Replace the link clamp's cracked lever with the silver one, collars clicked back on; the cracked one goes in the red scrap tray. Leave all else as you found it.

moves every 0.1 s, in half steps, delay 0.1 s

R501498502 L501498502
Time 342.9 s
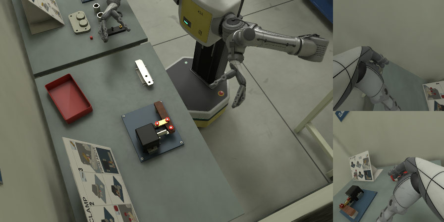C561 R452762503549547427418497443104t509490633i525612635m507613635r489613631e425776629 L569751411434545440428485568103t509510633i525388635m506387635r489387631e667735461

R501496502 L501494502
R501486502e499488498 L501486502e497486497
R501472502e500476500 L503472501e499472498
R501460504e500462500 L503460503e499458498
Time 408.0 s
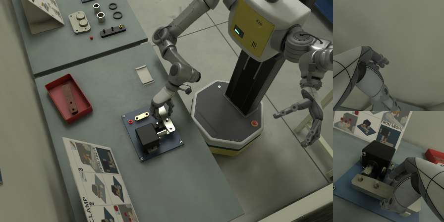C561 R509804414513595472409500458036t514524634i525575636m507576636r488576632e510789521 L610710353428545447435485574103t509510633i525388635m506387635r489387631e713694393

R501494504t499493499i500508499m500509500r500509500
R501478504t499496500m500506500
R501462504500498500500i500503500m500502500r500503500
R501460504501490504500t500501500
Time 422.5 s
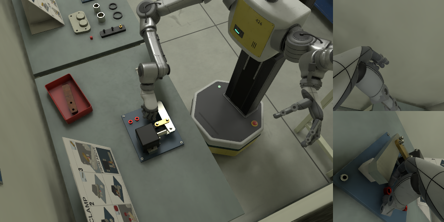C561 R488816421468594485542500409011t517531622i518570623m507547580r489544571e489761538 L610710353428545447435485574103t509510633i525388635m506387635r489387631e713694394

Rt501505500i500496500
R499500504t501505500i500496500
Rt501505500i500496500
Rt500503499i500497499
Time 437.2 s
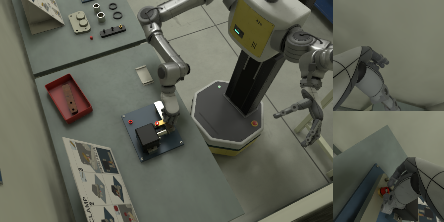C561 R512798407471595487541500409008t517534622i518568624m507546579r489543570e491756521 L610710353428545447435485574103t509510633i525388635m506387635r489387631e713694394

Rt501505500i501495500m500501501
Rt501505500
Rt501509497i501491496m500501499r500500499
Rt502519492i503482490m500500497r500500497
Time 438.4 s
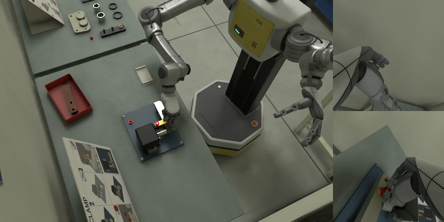C561 R512799407471594486541499409002t517537622i519564623m507547572r489544564e492756521 L610710354428545447435485574103t509510633i525388635m506387635r489387631e713694393

R501506504t503529487i505474484m500500497r500501498
R501498504t503529486m500501498r500501498
R501494504t503529486m500501498r500502499
R501492504t503528486m500501499
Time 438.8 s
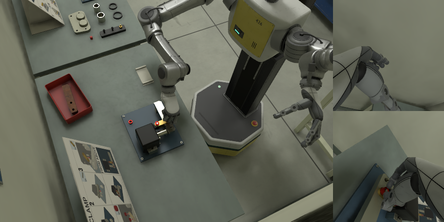C561 R512798407471595486541500409002t517538623i519564624m507547569r489545561e492756521 L610710353428545447435485574103t509510633i525388635m506387635r489387631e713694393

Rt503528486
Rt503528485
Rt504528485
Rt502522490i503479488
Rt501508498i501492497
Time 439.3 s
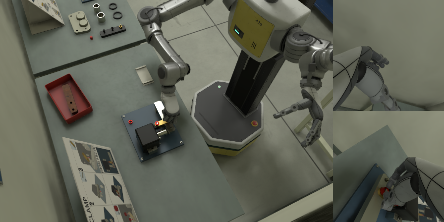C561 R512798407471595487541500409002t517538623i520564624m507548568r489547561e491756521 L610710353428545447435485574103t509510633i525388635m506387635r489387631e713694394

R501496504t500499500i499500500
Ri499501500
R501494504t500498499
R499482503t500498500i500502500
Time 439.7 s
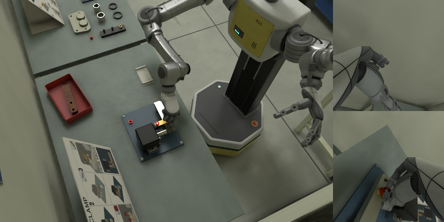C561 R513798407471595486541500409003t517537623i519565625m507548568r489547561e491755521 L610710354428545447435485574103t509510633i525388635m506387635r489387631e713694394

R491470503t499495499i499504499m500499505r500498505
R464470506t499493499i499507499m500498508r500499506
R436478509499500503500t499492499i499508499m500498508r500499506
R412490513i499505500m500500507r500499505e486470522
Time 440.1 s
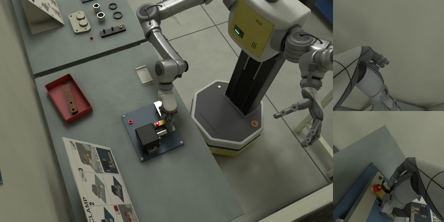C561 R505792408470594486541500409013t516530622i518572624m507546575r489545566e489751523 L610710353428545447435484574103t509510633i525388635m506387635r489387631e713694394

R404496516499500503500r500498504
R398498516m500501503r500499503
R401502514499500503500r500499502
R403508514
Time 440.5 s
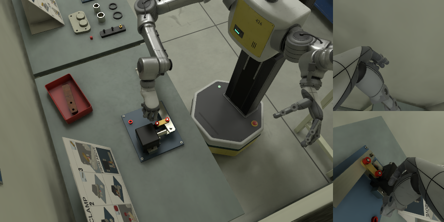C561 R487792410469594486541500409017t516528622i518574624m507547580r489544570e487747526 L610710354428545447435485574103t509510633i525388635m506387635r489387631e713694394

R410522514499500503500
R430542511
R456560508
R480556505
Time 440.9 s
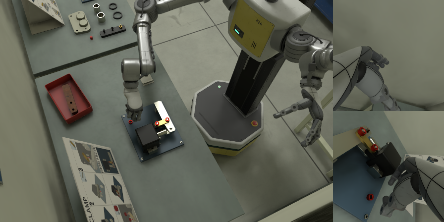C561 R470801412469594486542500409017t516527622i518574624m507547580r489543571e488749527 L610710354428545447435485574103t509510633i525388635m506387635r489387631e713694394

R497540503
R503520503499500503500
R501506504
hold
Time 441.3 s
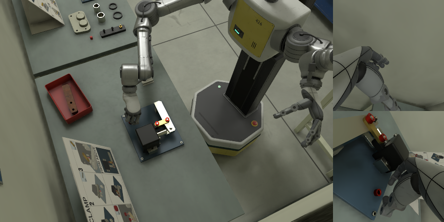C561 R469806412468594485542500409017t516527622i518574624m507547580r489543571e488752527 L610710353428545447435485574103t509510633i525388635m506387635r489387631e713694394

hold
R501512502
R501526502
R501534502
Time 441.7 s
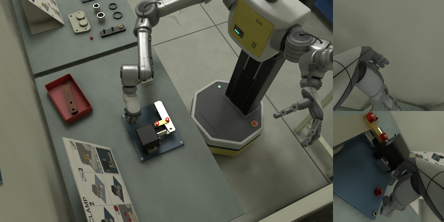C561 R469809412468593485542500409017t516527622i518574624m507547580r489543571e489753527 L610710353428545447435485574103t509510633i525388635m506387635r489387631e713694394

R499532503
R501526502
R501520502t500502500i500498500
R501510502t501505500i501495500
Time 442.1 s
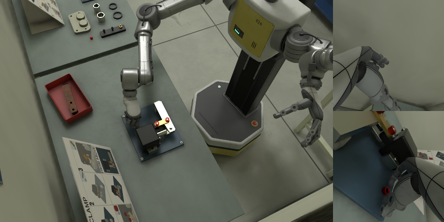C561 R469815412468594485542500409017t516528622i518574624m507547580r489543571e490756526 L610710353428545447435485574103t509510633i525388635m506387635r489387631e713694394

R501504504
Rt501505500i501495500
Rt501505500i500495500
Rt501505500i500495500
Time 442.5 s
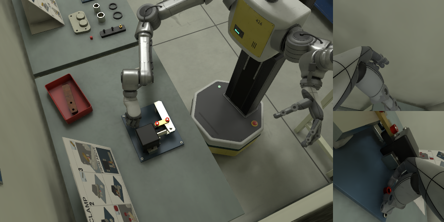C561 R469816411468593485542500409008t517534622i518568624m507547580r489543571e490757526 L610710354428545447435485574103t509510633i525388635m506387635r489387631e713694394

Rt501505500i500495500
Rt500503499i500496499
Rt501510496i502489495m500500497r500501498
Rt501517493i503483491r500500497
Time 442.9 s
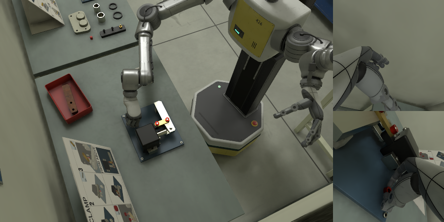C561 R469816411468593485542499409005t517536622i518567624m507547580r489543571e490757526 L610710353428545447435485574103t509510633i525388635m506387635r489387631e713694394

R499498503t502518493i504482491m500500496r500500497
R501482502t501518493m500500497r500500497
R501460504t501516495i502485493m500500497r500500497
R501432504t501510497i499491496m500500497r500500497
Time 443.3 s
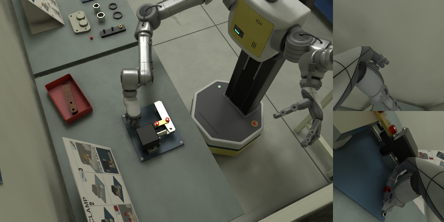C561 R469814411468593485542500409003t517537622i522565623m507547575r489544567e490757526 L610710353428545447435485574103t509510633i525388635m506387635r489387631e713694394

R504412501500502500500t500508498i498493497m500500497r500501497e487452500
R529408492499510498500t501509497i501492497m500500497r500501497e489454493
R555420488501520497500t501509497m500500497r500501497
R580450479501528497500t501511496i502489495m500500497r500501497
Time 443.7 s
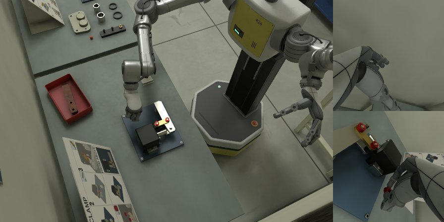C561 R474795410467594487535500406004t517536622i518566623m507547571r489545563e487747527 L610710354428545447435485574103t509510633i525388635m506387635r489387631e713694394

R597474474499534498500t501513495i502487494m500501497
R604492471499536498500t502515494i503486493r500501499
R604498471499538498500t502517494i503484492m500501499r500501499
R606498470501538497500t502518493i504483491
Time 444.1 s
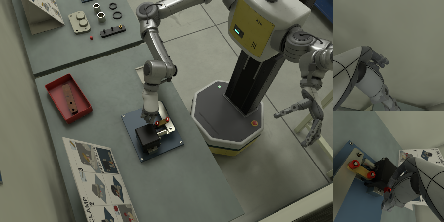C561 R492792405467594495514499401004t517537622i519565623m507548568r489546561e490750521 L610710353429545447435485574103t509510633i525388635m506387635r489387631e713694394

R604498471501538497500t502518493i503483491
R597504474500534500500t502518493
R583514478500530500500t502518493
R553528488500518500500t502518493
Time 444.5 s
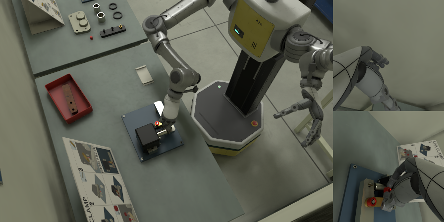C561 R513793400468595503488499401004t517537622i519565623m507548568r489546560e498756507 L610710353429545447435485574103t509510633i525388635m506387635r489387631e713694394

R522532497t502518493
R505522503500502500500t502518493
R499508504t501513495i502488495r500501500
Rt501508497i501493497
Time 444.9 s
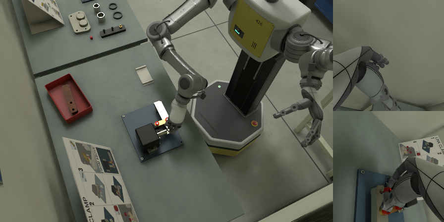C561 R517798399468595506481500402004t517537622i519565623m507548568r489546560e503761502 L610710354428545447435485574103t509510633i525388635m506387635r489387631e713694393

Rt501508497
Rt501508497
R501506502t501508497
R502514499
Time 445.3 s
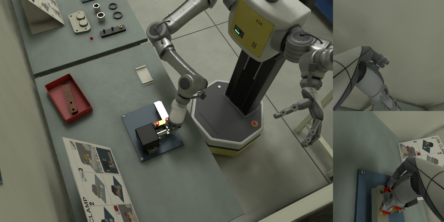C561 R517798398468595506482500402004t517537622i518566623m507548568r489547560e503761502 L610710353428545447435485574103t509510633i525388635m506387635r489387631e713694394

R502518499
R501514502
R501508504
hold
